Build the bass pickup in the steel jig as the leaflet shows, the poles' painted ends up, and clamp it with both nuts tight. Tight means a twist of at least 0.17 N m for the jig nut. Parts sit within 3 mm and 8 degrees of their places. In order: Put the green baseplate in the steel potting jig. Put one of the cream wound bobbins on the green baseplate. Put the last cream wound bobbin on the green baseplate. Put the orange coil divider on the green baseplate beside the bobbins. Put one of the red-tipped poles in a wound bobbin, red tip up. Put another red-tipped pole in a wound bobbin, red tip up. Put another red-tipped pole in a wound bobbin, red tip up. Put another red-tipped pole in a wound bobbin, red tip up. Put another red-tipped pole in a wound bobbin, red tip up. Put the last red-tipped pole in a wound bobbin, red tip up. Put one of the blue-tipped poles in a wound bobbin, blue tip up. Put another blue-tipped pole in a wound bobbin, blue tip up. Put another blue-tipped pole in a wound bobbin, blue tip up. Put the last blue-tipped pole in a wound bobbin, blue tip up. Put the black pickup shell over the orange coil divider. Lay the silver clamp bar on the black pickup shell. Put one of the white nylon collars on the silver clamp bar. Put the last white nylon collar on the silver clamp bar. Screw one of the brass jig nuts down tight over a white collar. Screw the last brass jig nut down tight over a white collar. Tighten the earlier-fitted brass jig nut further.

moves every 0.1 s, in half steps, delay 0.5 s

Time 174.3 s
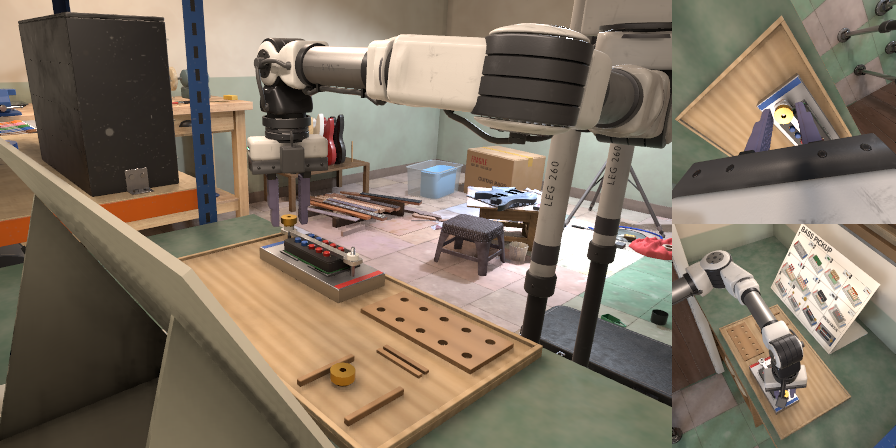C519 R481565437501600500592499538032e542506370

R500500500500386500500
R500502500500386500500e502488502
R500500500500388500500
R500498500500386500500
R500500500500386500500
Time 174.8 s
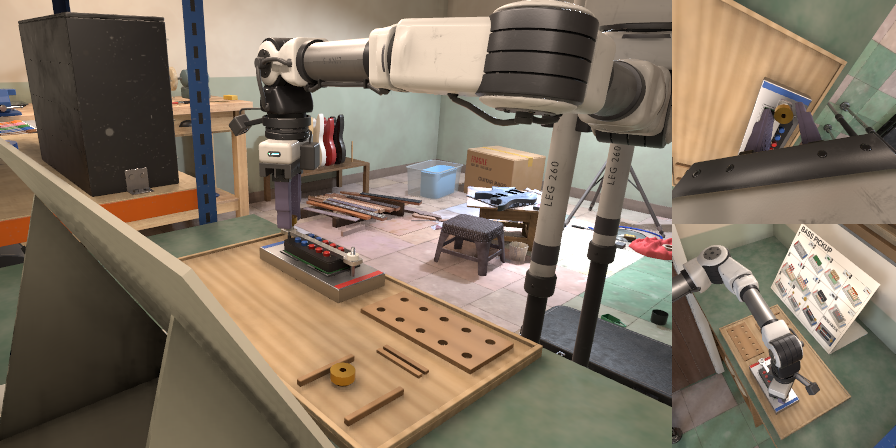C519 R481565437501600500513500599032e543502370

R500500500500386500500
R500500500500388500500e501484504
R500500500500400500500
R500500500500416500500
R500500500500442500500
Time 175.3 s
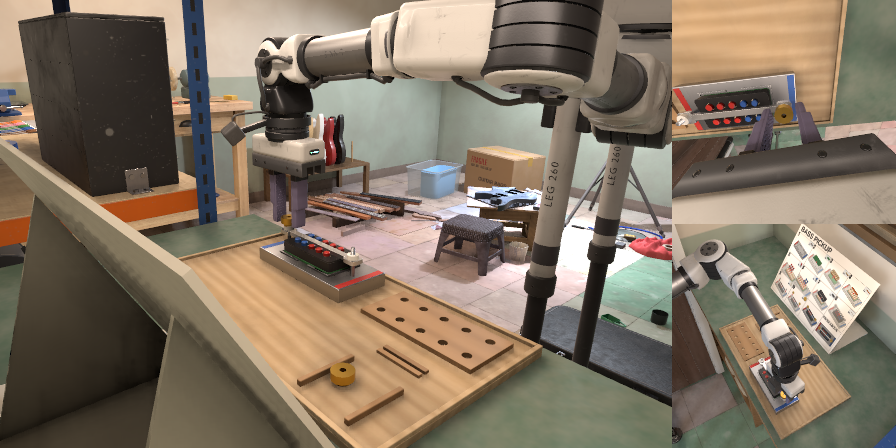C519 R481565437501600501420500560032e543497371

R500500500500468500492
R500500500500488500500
hold
hold
R500500500500500500492
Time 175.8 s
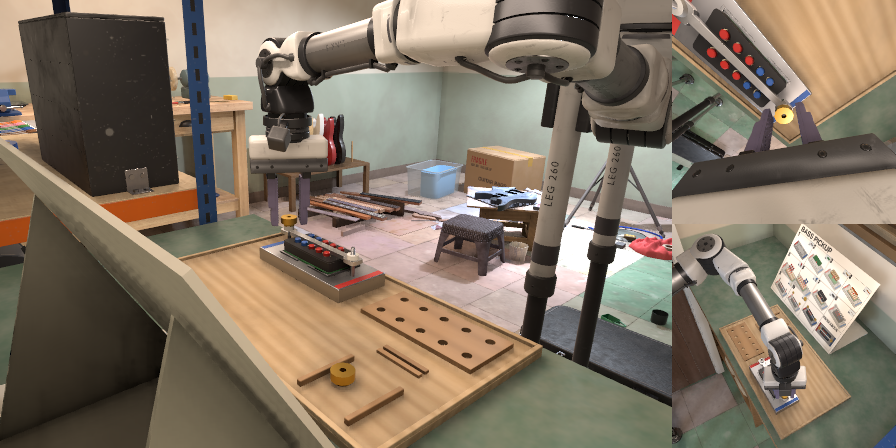C519 R481565437500600500403500476032e544492372

hold
R500500500500506500492
R500500500500538500500
R500500500500574500500
R500500500500598500500
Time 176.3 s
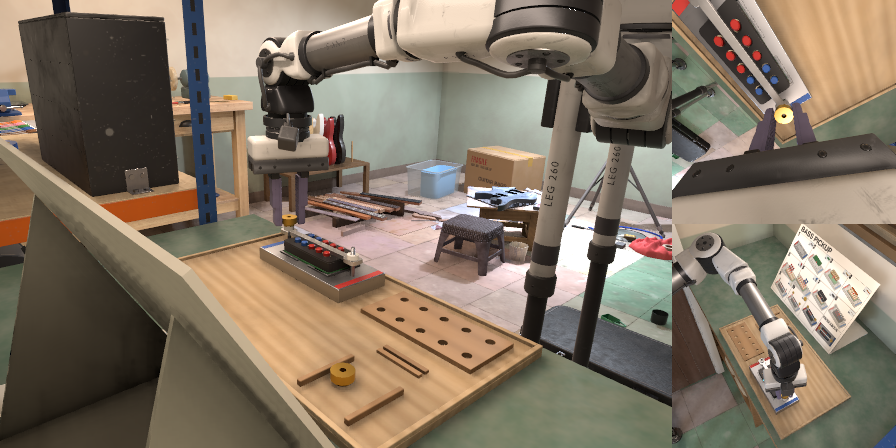C519 R481565437500600500406500467024e544491372

R500500500500610500500
R500500500500614500500
R500500500500614500500
R500500500500614500500
R500500500500614500500
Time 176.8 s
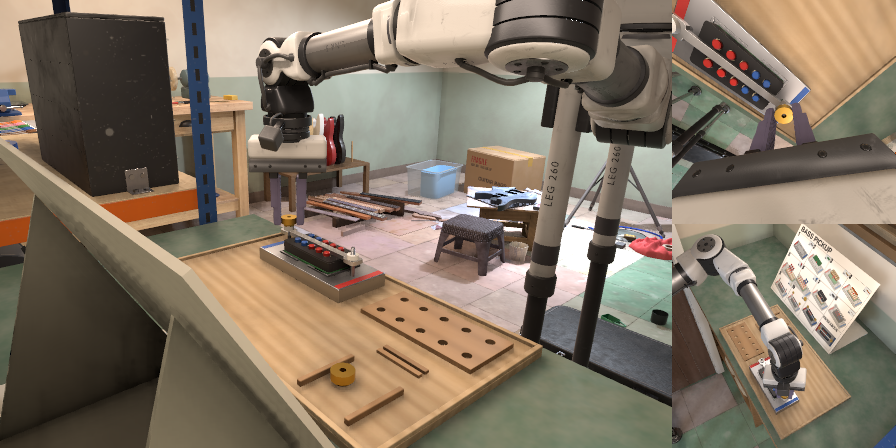C519 R481565437500600500400500503023e544492372

R500500500500614500500
R500500500500614500500
R500500500500616500500
R500500500500616500500
R500500500500614500500
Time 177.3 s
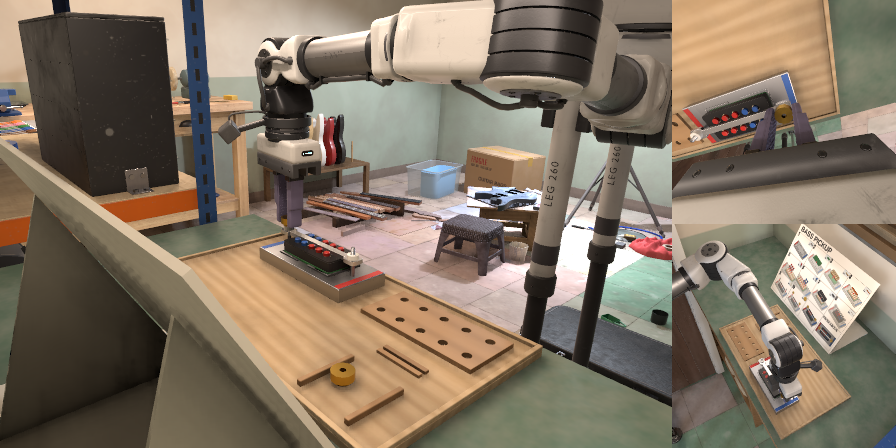C519 R481565437501600501452500588023e543498371

R500500500500614500500
R500500500500614500500
R500500500500614500500
R500500500500614500500
R500500500500614500500
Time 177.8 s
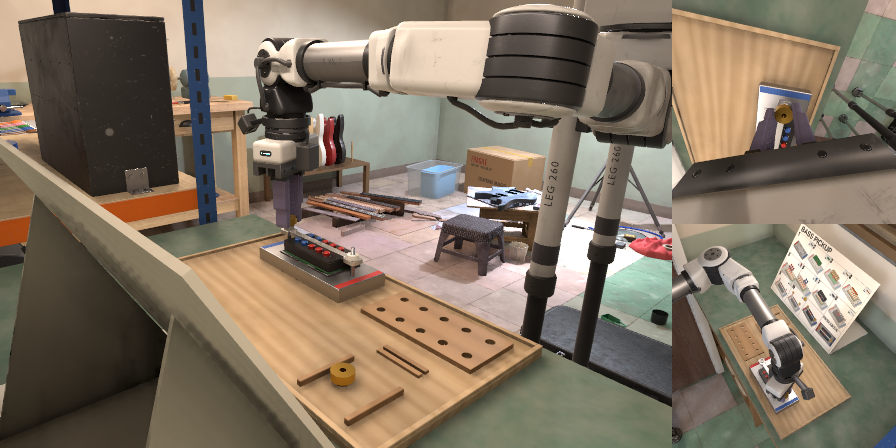C519 R481565437501600500553499585023e543503370

R500500500500614500500
R500500500500614500500
R500500500500614500500
R500500500500616500500
R500500500500616500500
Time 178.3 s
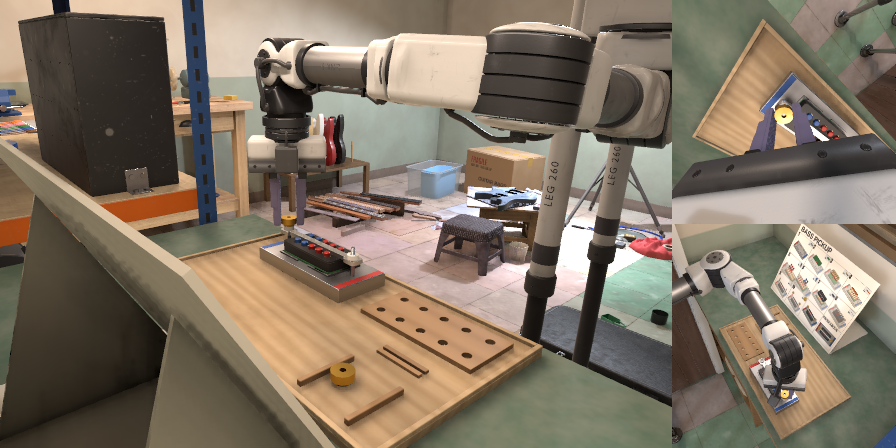C519 R481565437501600500600499496023e542506370

R500502500500614500500
R500502500500614500500
R500502500500612500500
R500502500500598500500
R500502500500578500500e500514498
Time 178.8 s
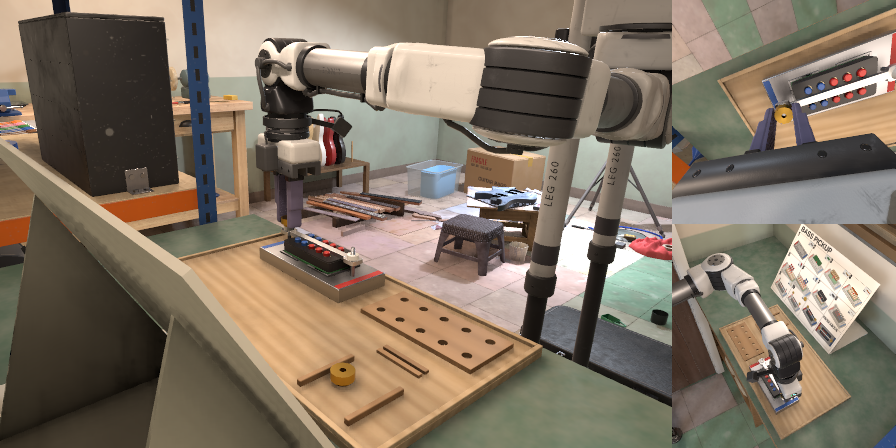C519 R481565437501600500546499411023e542509370

R500502500500544500500
R500502500500516500500
hold
hold
R500502500500500500514
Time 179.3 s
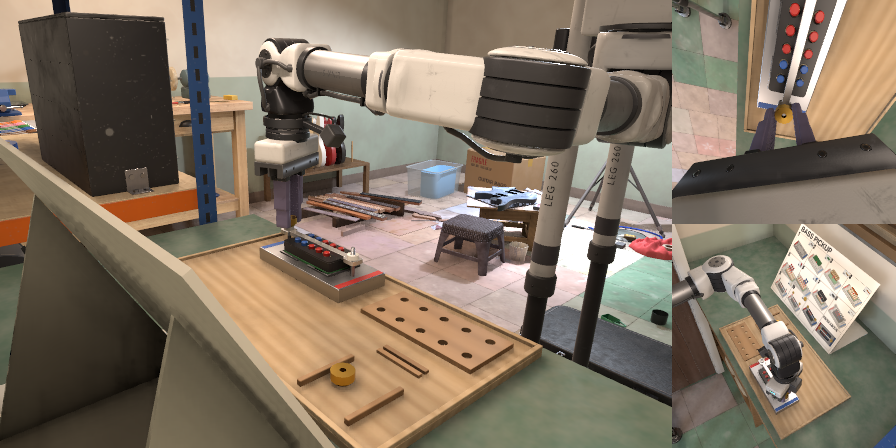C519 R481565437500600500453500412023e542511369

R500502500500500500509
hold
hold
hold
hold
R500478500500496500500
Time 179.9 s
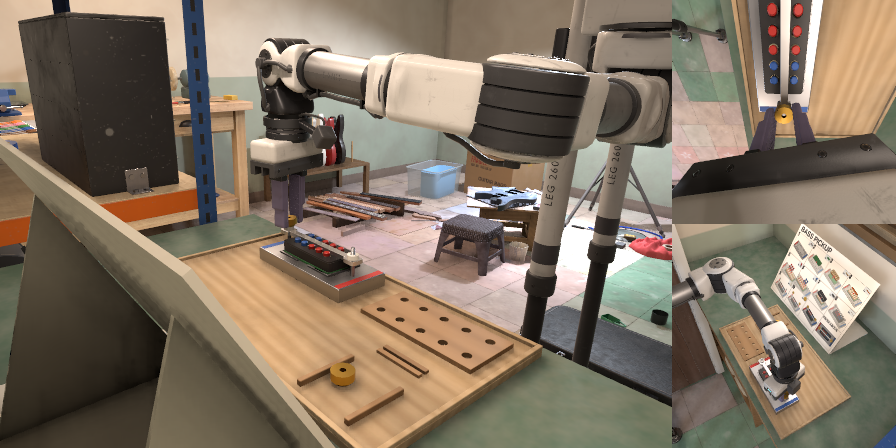C519 R481565437500600500441500419023e542512369

R503458492500488500500
R511462463500458500500
R518478432500426500500
R520490418500408500500
R521496416500404500500
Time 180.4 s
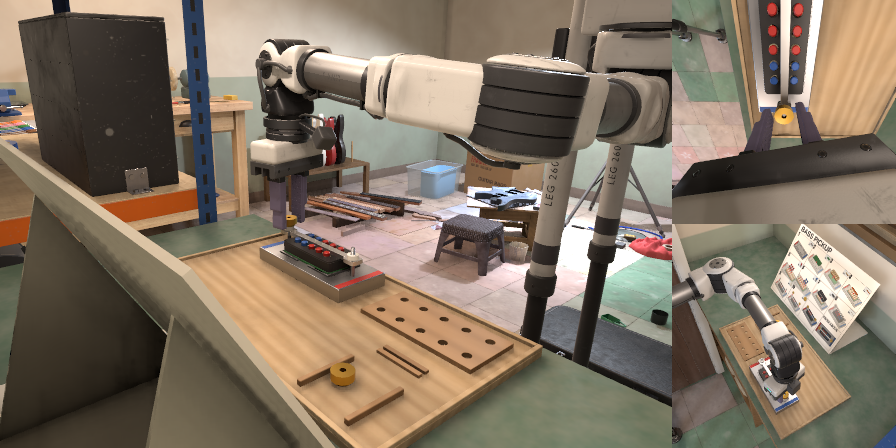C519 R481565437500600500442500419032e542512369

R521500416500402498500
R523502415500402498500
R523502415500404500500
R521500414500404500500
R521500416500402500500e557498474
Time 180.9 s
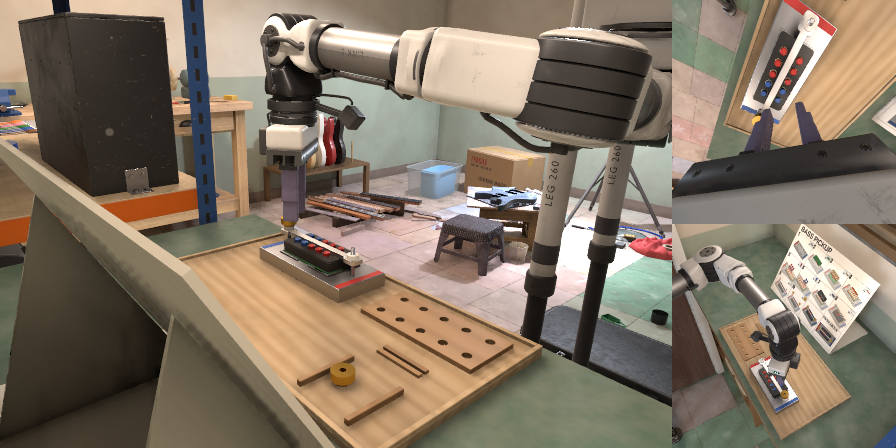C519 R484558423500600500494500400032e550507363

R521500416500402500500
R521500416500404500500
R521500414500404500500
R523500415500404500500
R521500416500402500500
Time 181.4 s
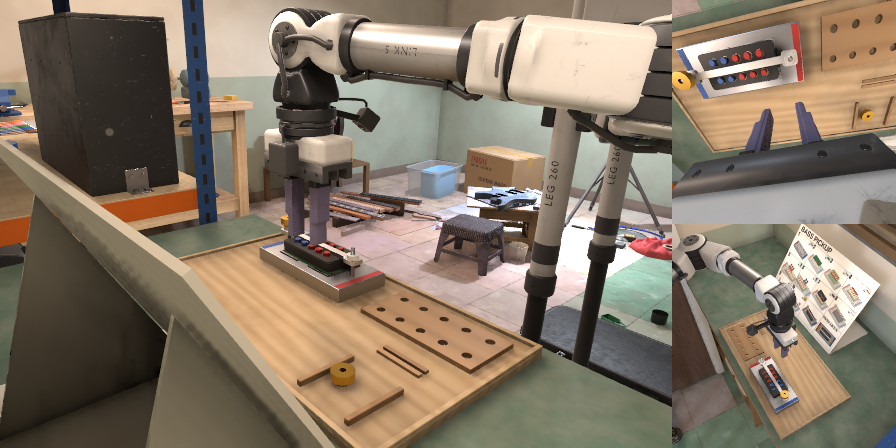C519 R490558400501600500575500433032e566505353

R521500416500402500500
R520504418500406500500
R519526426500416500500
R515552438498430500500
R509562463498458500500e516532493
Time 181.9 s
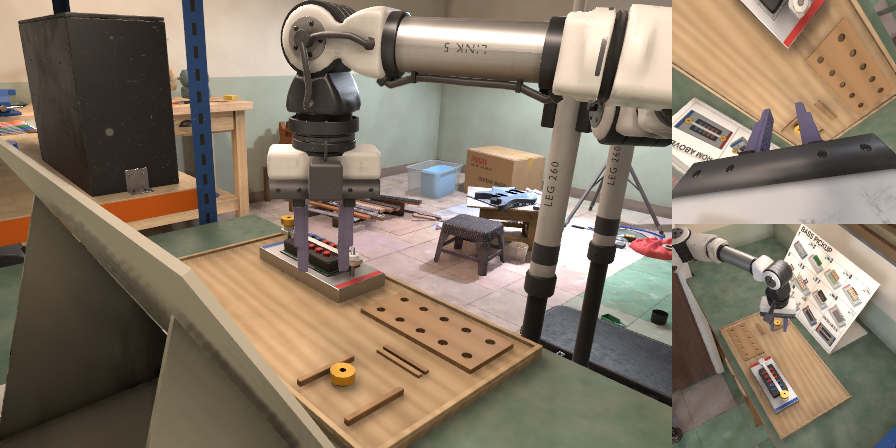C519 R496558378500600501599499517032e581503348

R503552484500482500500
R501530496
hold
hold
hold
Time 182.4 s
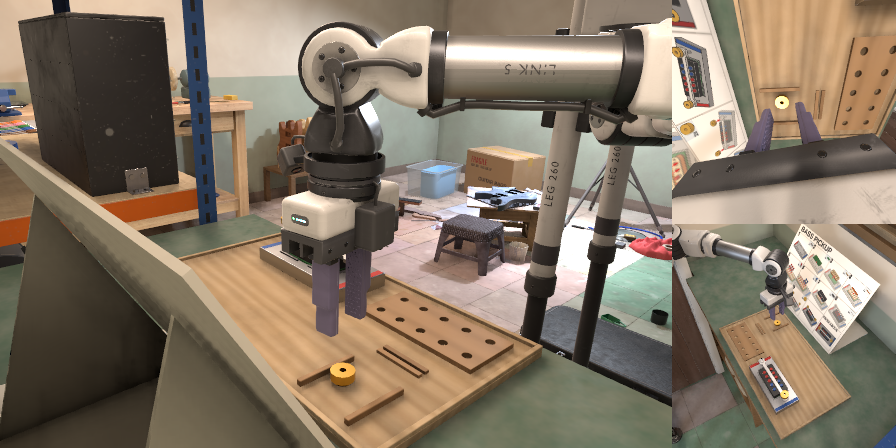C519 R500566359501600500560499580032e590504346

R500502502500514500500
R500504502500526500500
R500508500500532500500
R500512500498530500500
R500518500498518500500
R500520500500506500500
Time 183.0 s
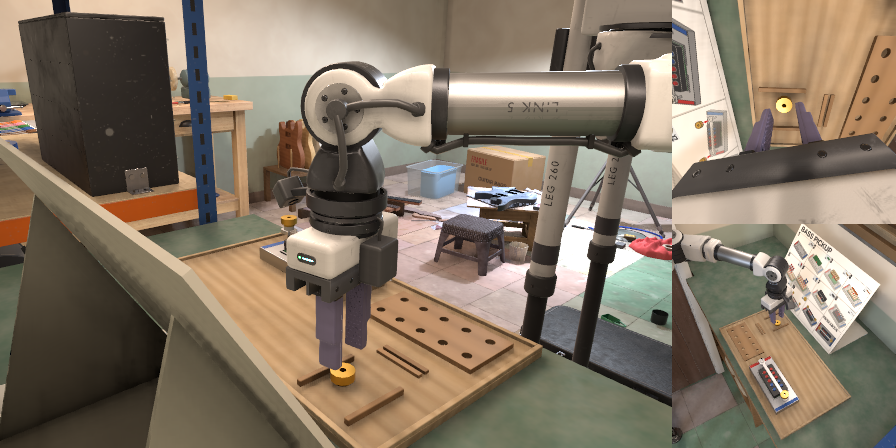C519 R501571358501600501557499582032e591508346

R500518500
R498514500
R498508500
R500504500
hold
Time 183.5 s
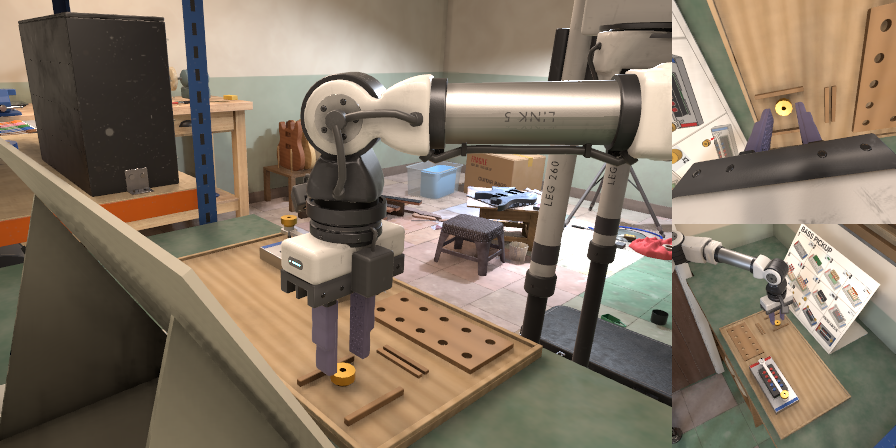C519 R501574358501600500574500567032e591509345

R500500500500500500492
hold
hold
hold
R500500500500500500492
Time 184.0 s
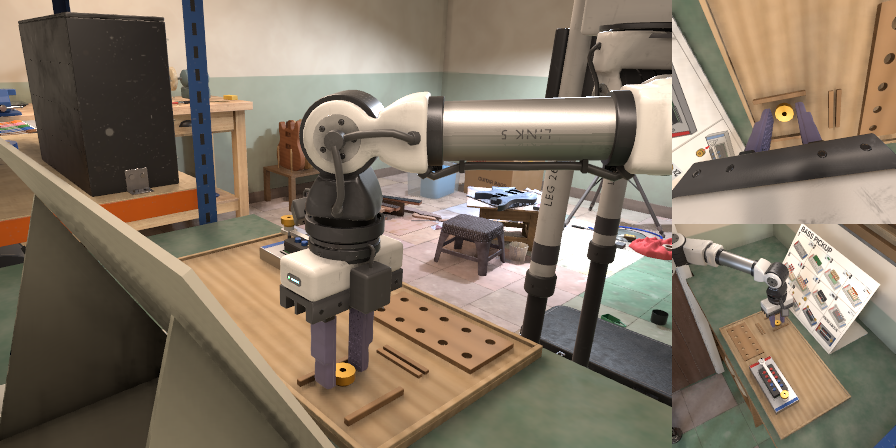C519 R501577358501600500574499567032e591511345

hold
R500500500500500500492
hold
hold
hold
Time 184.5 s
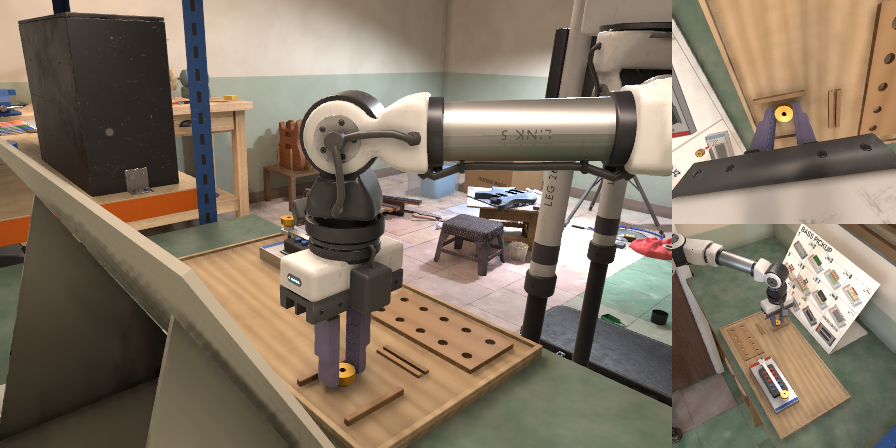C519 R501577358501600500574499567024e591511345

R500480500
R502456502500496500500
R502428514500480500500
R503416529500458500500
R503432543500434500500
R505460554500416498500
R504482560502406500500
R504494560500404500500
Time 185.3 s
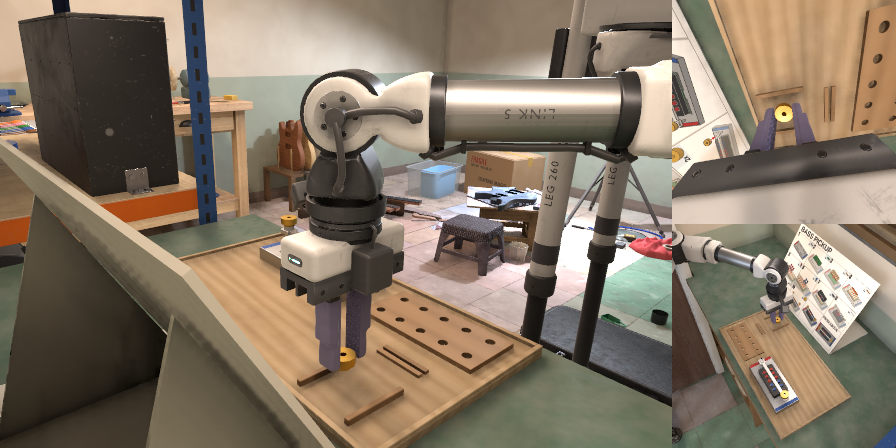C519 R501571358501600500572499569023e591509346

R506500560500404500500
R504500560500404500500e486480508
R504500560502404500500
R504500560502404500500
R506500560500404500500
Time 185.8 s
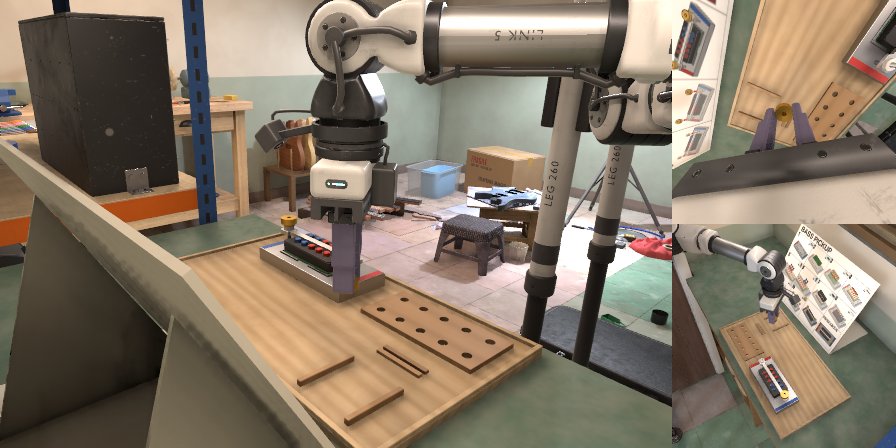C519 R502558371501600500511500599023e590498347

R506500560500404500500e480476513
R504500560500404500500e477500506
R504500560500404500500e477500506
R504502560500404500500e474498508
R504504556500408500500e473506505
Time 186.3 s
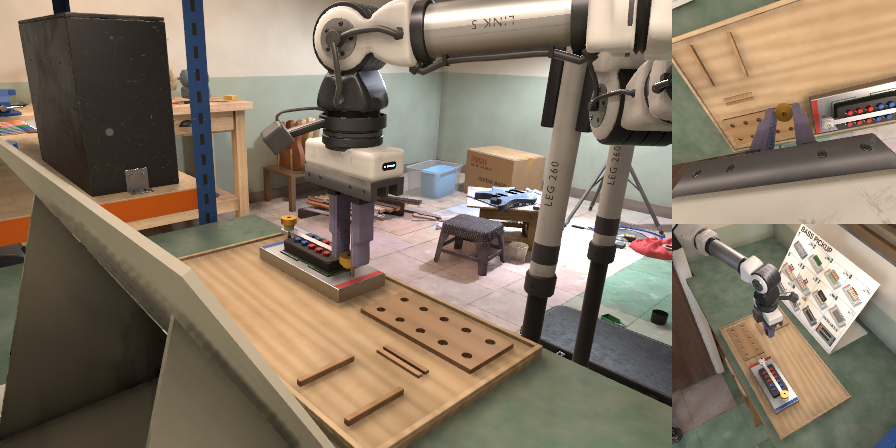C519 R503558387501600501430500572023e586491350

R504508545500428500500e477506504
R503512531502450500500
R500508514502472500500
R499502504
R500500500
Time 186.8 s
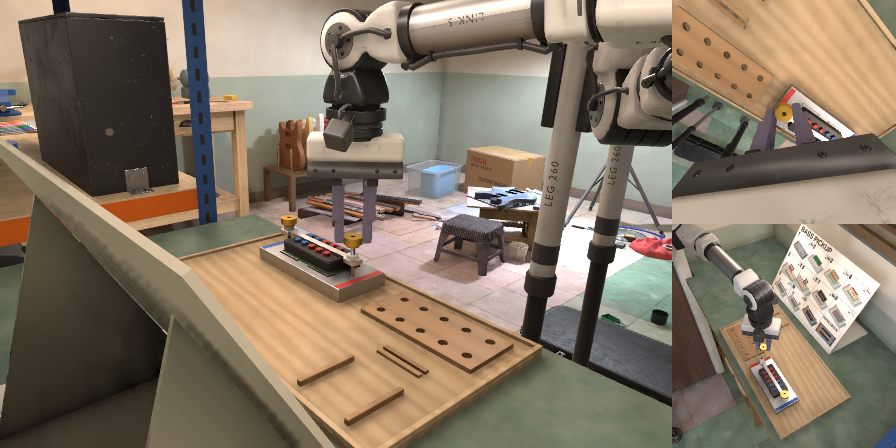C519 R504558403500600500400500492023e580488352

hold
hold
R500502500
R500506500
R500508502
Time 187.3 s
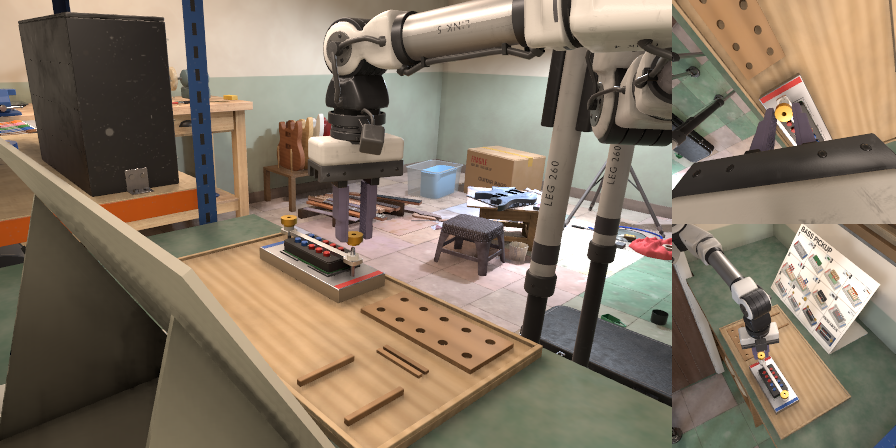C519 R504560408500600501408501461023e577489353

R498510500
R498510500
R500510500
hold
R500502500
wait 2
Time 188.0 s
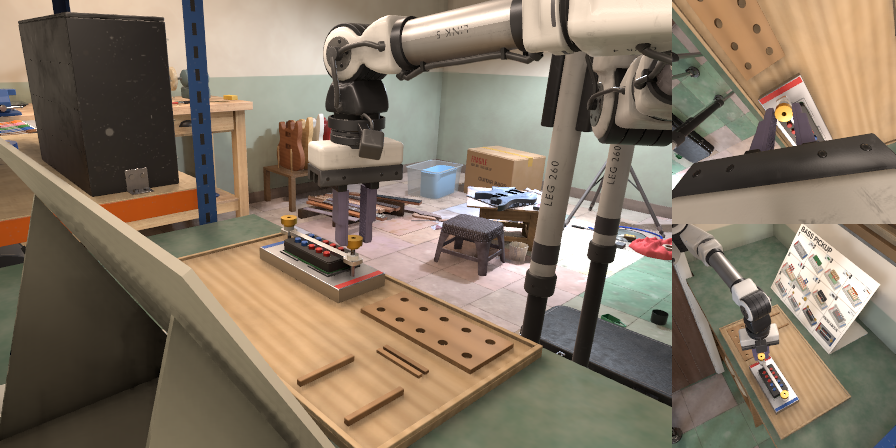C519 R504561409500600501408501461023e576489353

R500502500500538500500
R500502500500578500500
R500500502500600500500
R500500502500610500500
R500500502500614500500
R500500500500614500500
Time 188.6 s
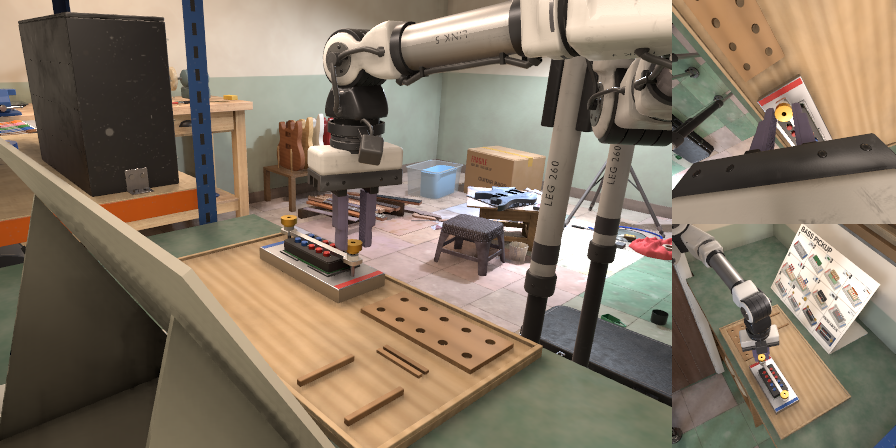C519 R504563409500600501407501464023e576490353

R500500500500614500500
R500500500500614500500e499528494
R500500500500614500500
R500500500500614500500
R500500500500614500500
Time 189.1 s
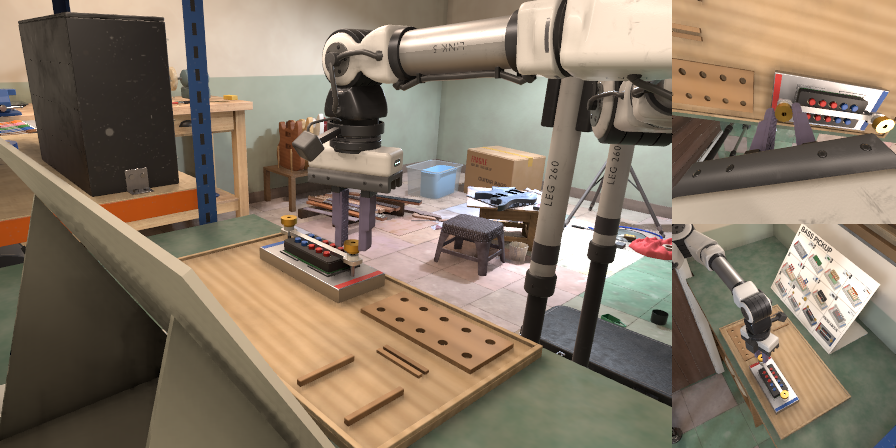C519 R504563409501600501417500556023e575495352

R500500500500612500500
R500500500500612500500
R500500500500614500500
R500500500500614498500
R500500500500614498500
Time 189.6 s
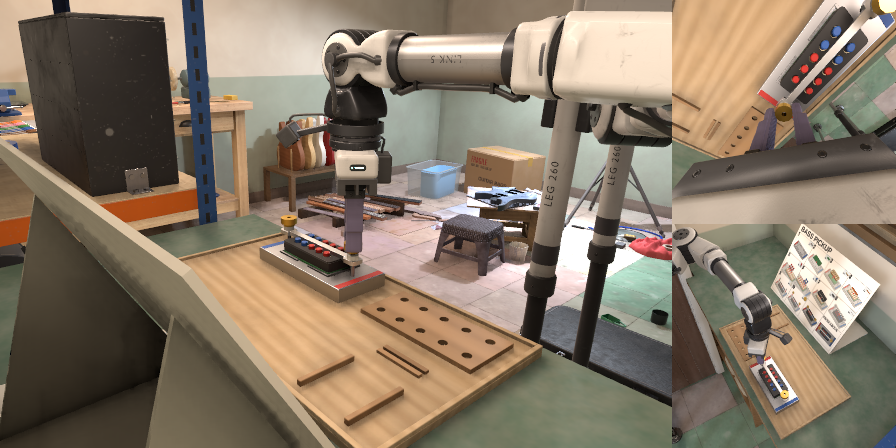C519 R504563409501600501507499600023e575502351

R500502498500614500500
R500502498502614500500
R500502498500612498500
R500502498500612498500e496522499
R500502498500614500500
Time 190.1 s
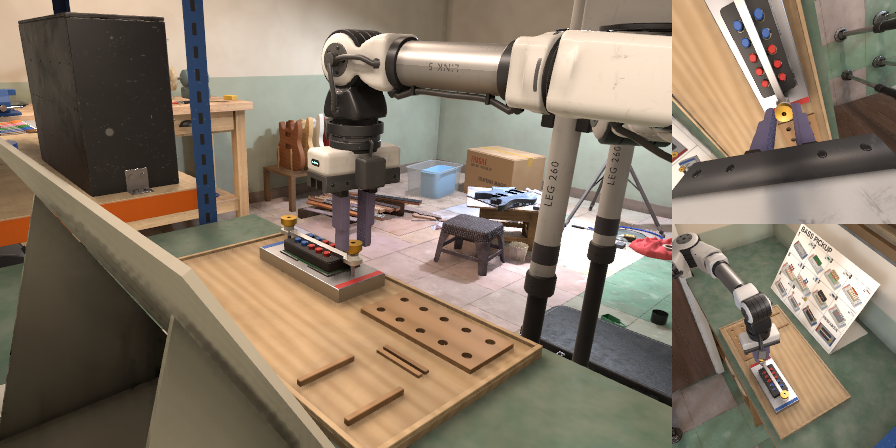C519 R504563409501600500590499544023e574507350

R500502498500614500500
R500502500500614500500
R500502500500614500500
R500502500500614500500
R500502498500612500500
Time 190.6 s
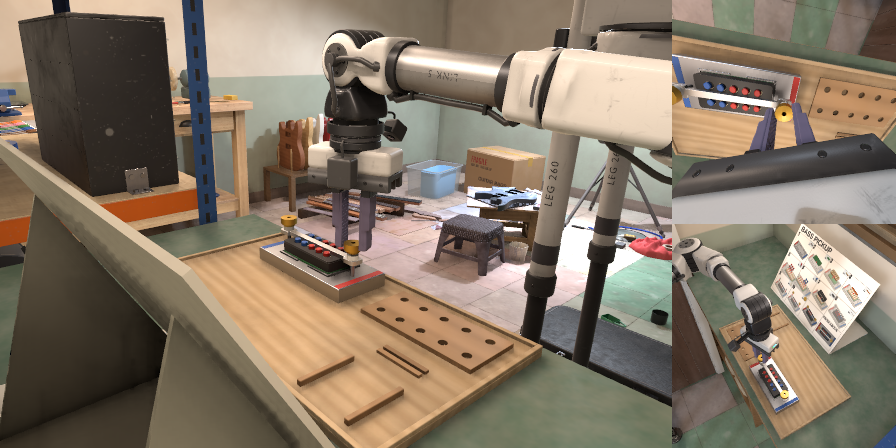C519 R504563409501600501584500445023e573511350

R502504500500598500500
R502504500500576500500
R502504500500544500500
hold
R502504500500504498500
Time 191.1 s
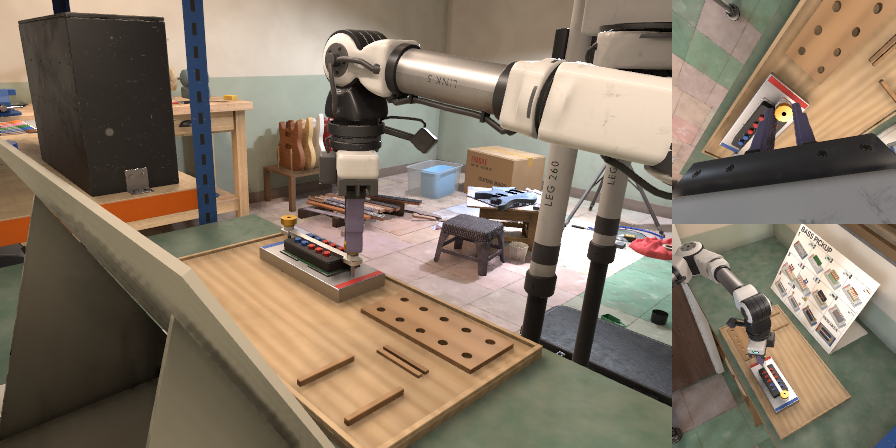C519 R504563409501600500494500400023e573514350

hold
hold
R502504500500498500515
R502504500500498500509
hold
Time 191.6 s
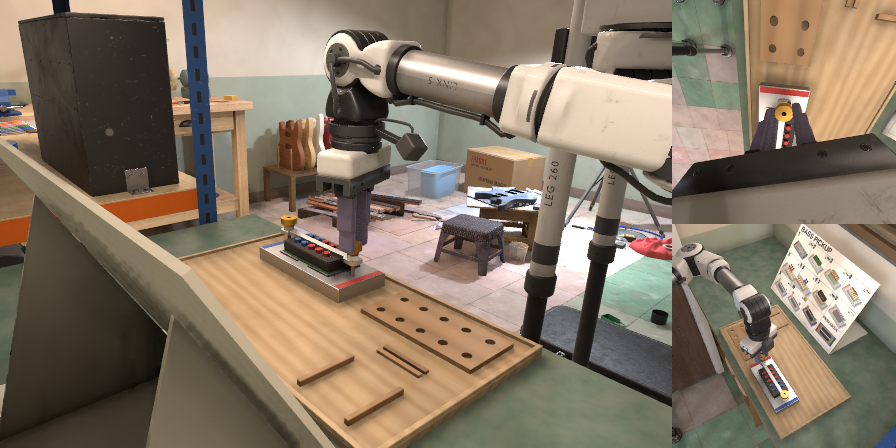C519 R504563409500600500450500414023e573516350

hold
hold
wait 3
R500500500500494500500
R498502500500462500500
R498506500500426500500e500500500
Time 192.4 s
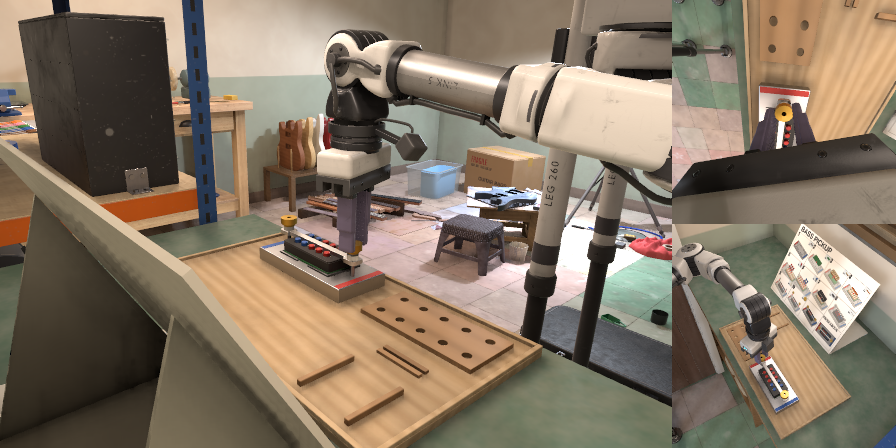C519 R504563409500600500449500414023e573516350

R498506502500400500500
R500502500500390500500
R500498500500386500500e500492500
R500500500500386500500
R498502500500386500500
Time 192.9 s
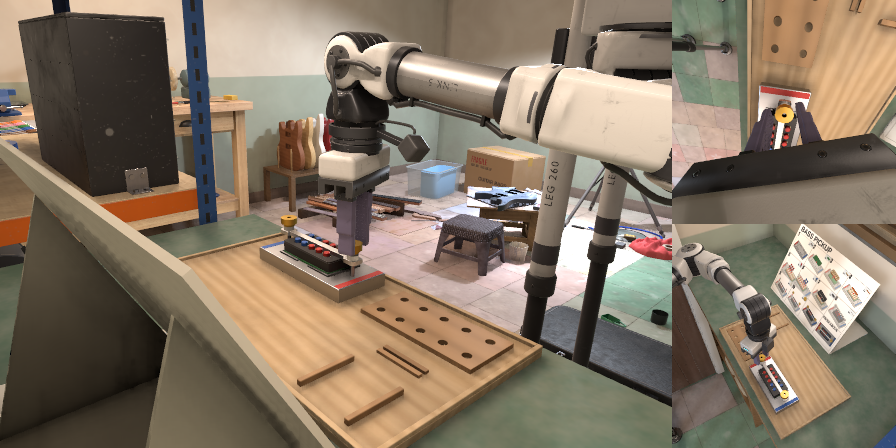C519 R504564409500600500459500409032e573515350

R500502500500386500500
R500498500500386500500e500496500
R500498500500386500500
R500500500500386500500
R502500498500386500500
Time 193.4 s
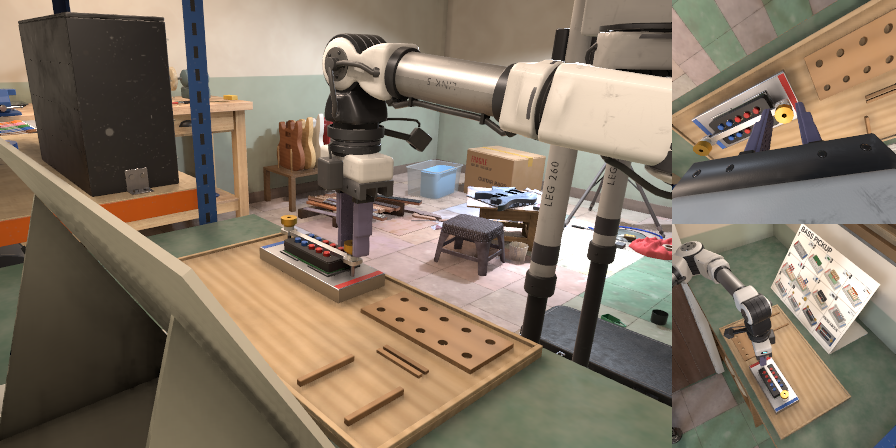C519 R504564409501600500554500416032e573514350

R502500500500386500500
R500500500500386500500
R500500500500386500500
R500500500500386502500e504488501
R500500500500386500500
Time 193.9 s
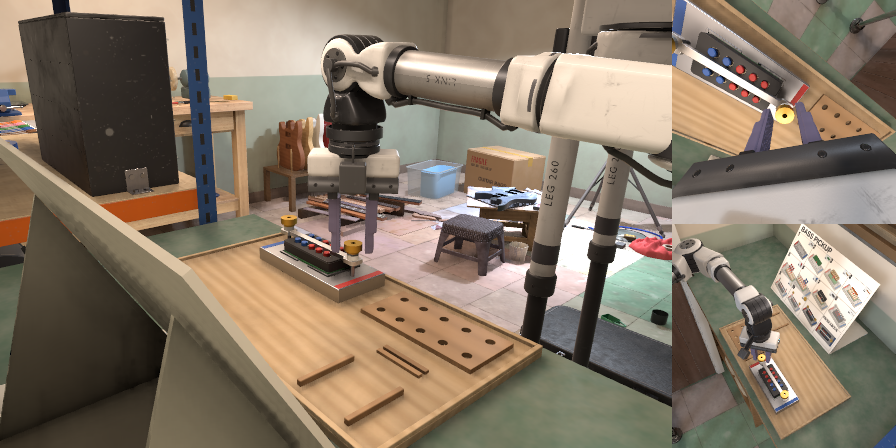C519 R504564409501600500600499505032e573511350

R500500500500386500500
R500500502500386500500e500486502
R500500502500386500500
R500500500500386500500
R500500500500386500500
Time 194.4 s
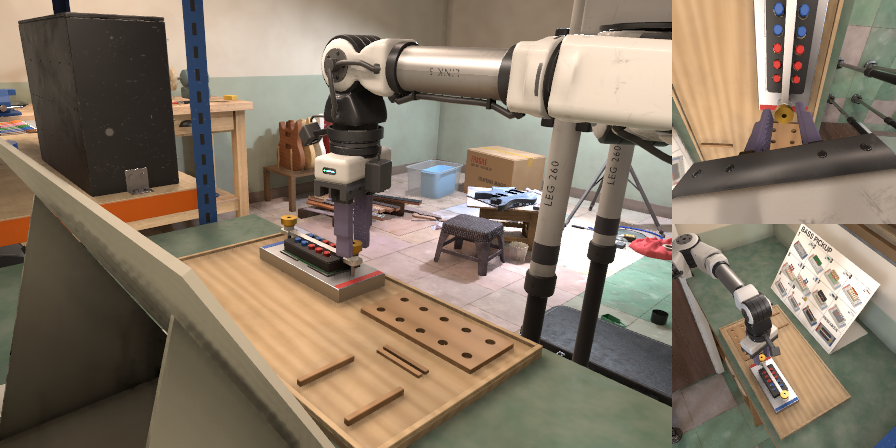C519 R504564409501600501545499589032e574507350

R500500500500386500500e501480504
R500500500500386500500
R500500500500386500500
R500500500500388500500e501482504
R500500500500400500500
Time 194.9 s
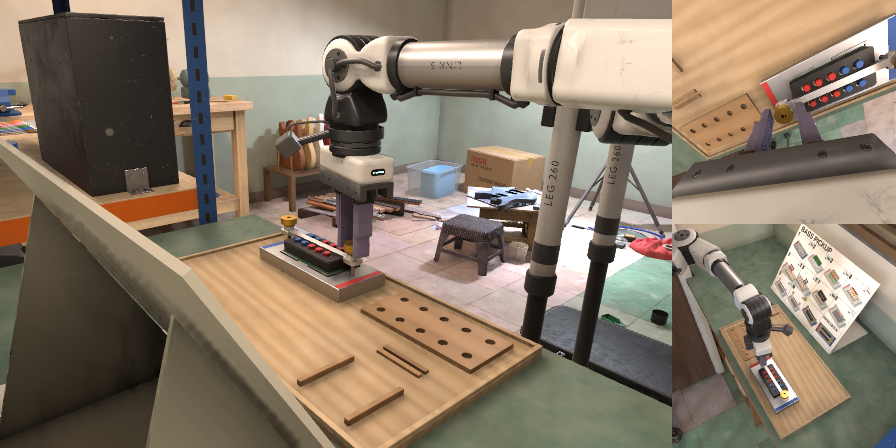C519 R504564409501600501445499584032e575502350

R500500500500416500500
R500500500500442500500
R500500500500468500492
R500500500500488500500
hold
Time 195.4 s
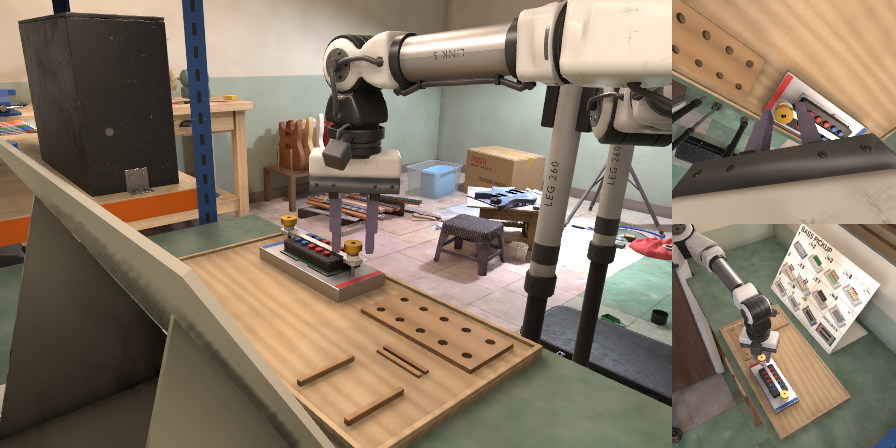C519 R504564409500600501400500495032e575497351

R500500500500500500492
hold
R500500500500500500492
R500500500500506500500
R500500500500540500500
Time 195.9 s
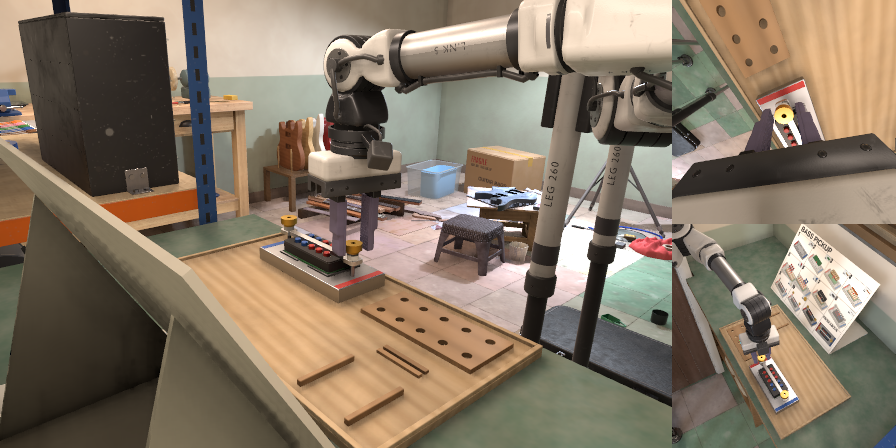C519 R504564409500600501413500450025e576494352

R500500500500576500500
R500500500500602500500
R500500500500612500500
R500500500500616500500e497530493
R500500500500618500500
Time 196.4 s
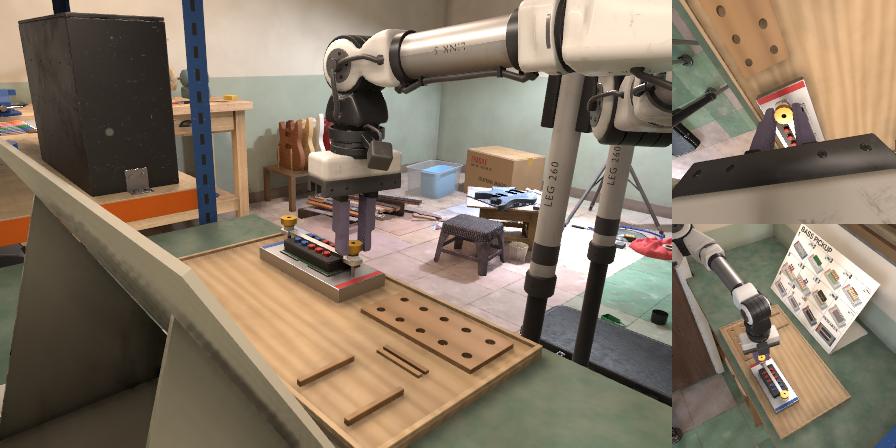C519 R504564409500600501413500452023e576494352

R500500500500618500500
R500500500500618500500
R500500500500618500500
R500500500500618500500
R500500500500616500500
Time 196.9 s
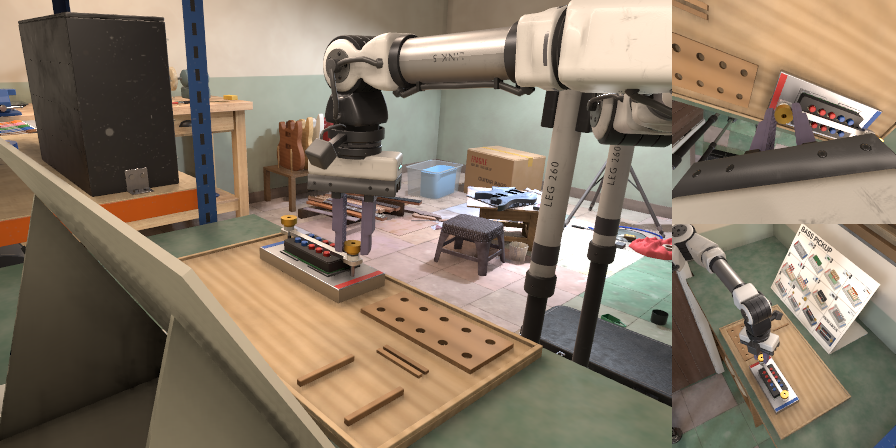C519 R504564409500600501407500538023e575499351

R500500500500616500500
R500500500500618500500
R500500500500618500500e496522499
R500500500500618500500
R500500500500618500500
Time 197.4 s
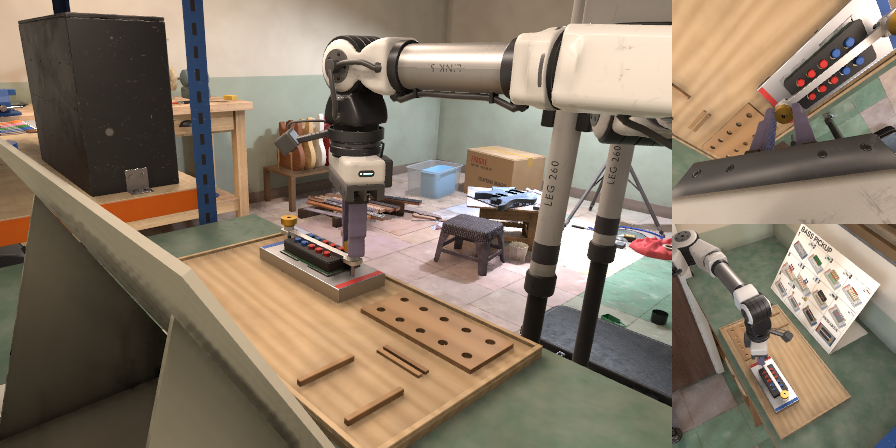C519 R504564409501600501490499600023e574505350

R500500500500618500500
R500500500500616500500
R500500500500616500500
R500500500500618500500
R500500500500618500500
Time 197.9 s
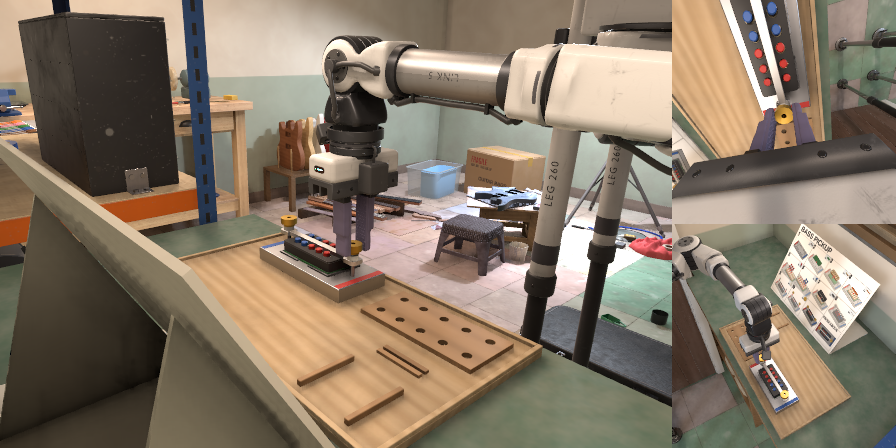C519 R504564409501600501583499556023e574510350

R500500500500618500500
R500500500500618500500
R500500500500618500500e498520500
R500500500500618500500
R500500500500614500500
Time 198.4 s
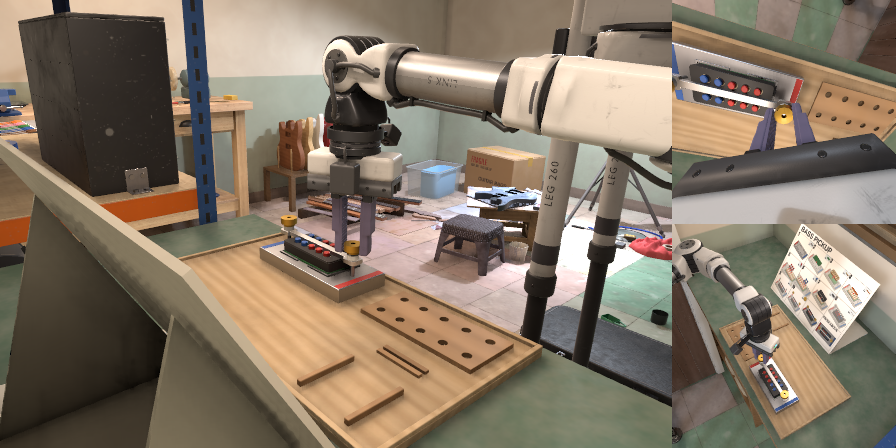C519 R504564409501600500588500453023e573512350

R500500500500598500500
R500500500500578500500
R500500500500546500500
hold
hold
